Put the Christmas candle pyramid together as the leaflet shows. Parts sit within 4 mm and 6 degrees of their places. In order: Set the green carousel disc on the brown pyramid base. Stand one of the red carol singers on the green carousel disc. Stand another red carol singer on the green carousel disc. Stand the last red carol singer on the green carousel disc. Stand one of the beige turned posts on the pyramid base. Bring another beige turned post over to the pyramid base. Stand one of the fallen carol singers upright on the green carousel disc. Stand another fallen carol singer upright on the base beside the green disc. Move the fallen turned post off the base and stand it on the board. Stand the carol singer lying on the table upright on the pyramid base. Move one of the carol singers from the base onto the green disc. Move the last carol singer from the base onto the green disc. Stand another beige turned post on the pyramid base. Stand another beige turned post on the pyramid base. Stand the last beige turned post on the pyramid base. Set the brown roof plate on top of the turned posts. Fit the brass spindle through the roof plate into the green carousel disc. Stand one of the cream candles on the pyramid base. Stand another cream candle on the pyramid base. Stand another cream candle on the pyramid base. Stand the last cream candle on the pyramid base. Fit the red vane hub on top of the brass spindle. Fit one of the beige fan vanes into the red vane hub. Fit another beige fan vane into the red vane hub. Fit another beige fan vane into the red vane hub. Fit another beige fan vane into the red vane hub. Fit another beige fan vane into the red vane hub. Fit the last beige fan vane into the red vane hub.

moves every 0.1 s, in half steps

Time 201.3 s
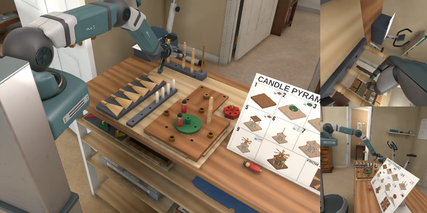C539 R529686579587539530465504594004t516533624i516559626m507544567e464595486

Rt499503499i501495498
hold
hold
hold
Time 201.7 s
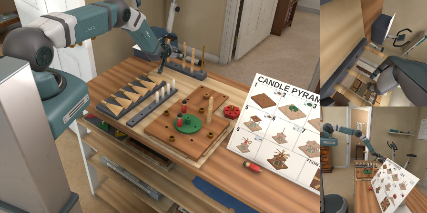C539 R529686579587539530465504594004t515532624i516558625m507544567e464595486

hold
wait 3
R500500500500500503500
hold
R501498501501502501500t501505499
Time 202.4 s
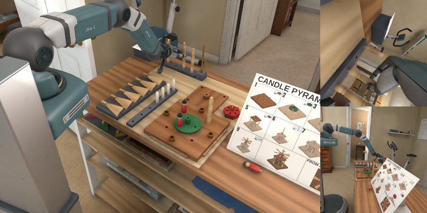C539 R529686579586540530466504594004t515532624i516558625m507544567e464595486

R503498500501502501500
hold
R499500499
R499502499500500500500
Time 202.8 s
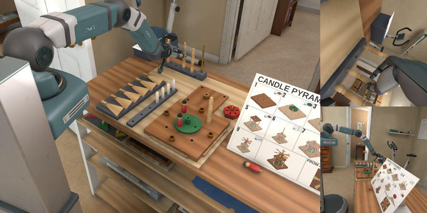C539 R529686579586541530466503594004t515532624i516559625m507544567e464595486

hold
R500502500
hold
hold
R500502500
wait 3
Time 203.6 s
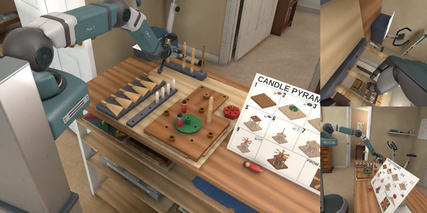C539 R529686579586541530466503594004t515532624i516559625m507544567e464595486

hold
R500500500
R500498500
hold
R501496501t502505499i500497499
hold
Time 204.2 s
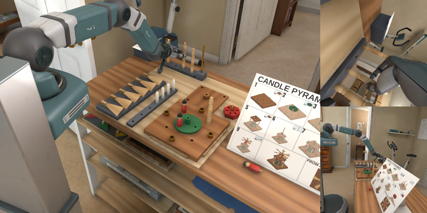C539 R529686579586541530466503594004t516532624i516559625m507544567e464595486

hold
R500498500
hold
R500498500
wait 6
Rt500504499
hold
hold
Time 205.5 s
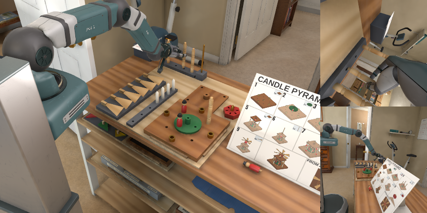C539 R529685579586541530466503594004t516533624i516559625m507544567e464595486

hold
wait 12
Rt499504499i501496499
hold
hold
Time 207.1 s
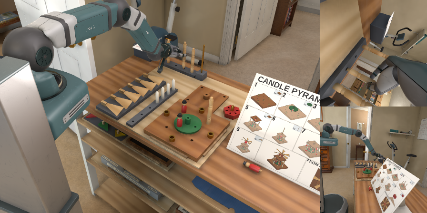C539 R529685579586541530466503594004t515533624i516559625m507544567e464595486

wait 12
R501500499
hold
hold
hold
hold
R503500500
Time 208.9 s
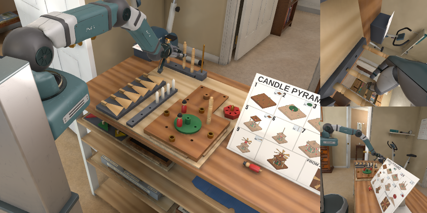C539 R529686579586541530466503594004t515533624i516559625m507544567e464595486

hold
R500502500
Rt501504499
hold
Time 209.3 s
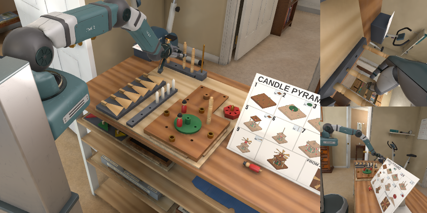C539 R529686579586541530466503594004t515533624i516559625m507544567e464595486

hold
hold
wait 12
R500502500
hold
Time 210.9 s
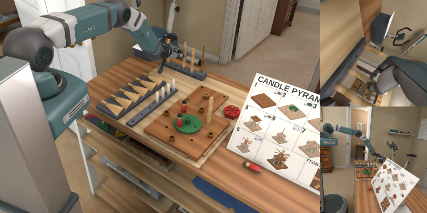C539 R529686579586541530466503594004t515533624i516559625m507544567e464595486

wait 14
R501502499
hold
R500504500
hold
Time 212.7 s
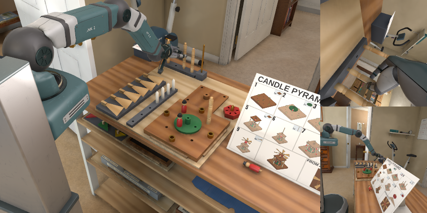C539 R529687579586541530466503594004t516533624i516559625m507544567e464596486

R500502500
R500500500
hold
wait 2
R500502500
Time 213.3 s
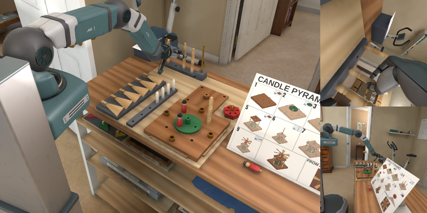C539 R529687579586541530466503594004t516533624i516559625m507544567e464596486

R501504499
R501508499
R501508499
R500508500
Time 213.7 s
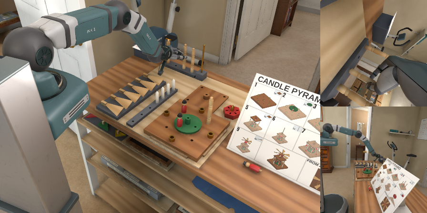C539 R529688579586541530466503594004t516533624i516559625m507544567e464598486

R500506500
hold
hold
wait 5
Rt501502500i500498500
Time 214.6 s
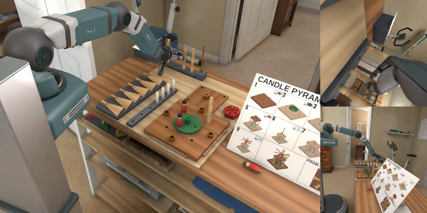C539 R529689579586541530466503594004t516533624i516559625m507544567e464598486

Rt501500500i500499500
Rt500498500i500502500
Rt500496500i500504500
Rt499493500i499509500m500500502
